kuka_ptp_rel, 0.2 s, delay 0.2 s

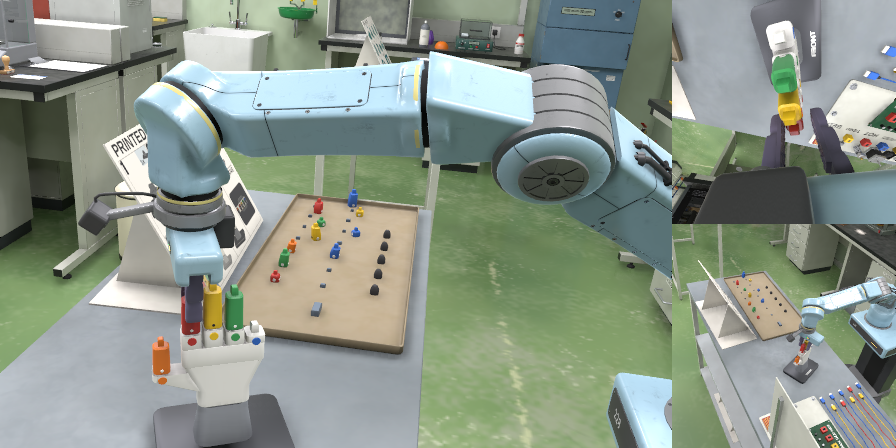R joints -31 56 -42 52 2 95 122, 708 160 1095, 4 -6 -100, -47 88 -7, 27. Torso joints 582. Base. Camera 469 754 1430, 14 -92 -37, -98 -17 7

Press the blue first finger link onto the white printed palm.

PTP_REL {A1 1.96, A2 -2.49, A3 0.13, A4 2.44, A5 -0.99, A6 -0.34, A7 -3.96}
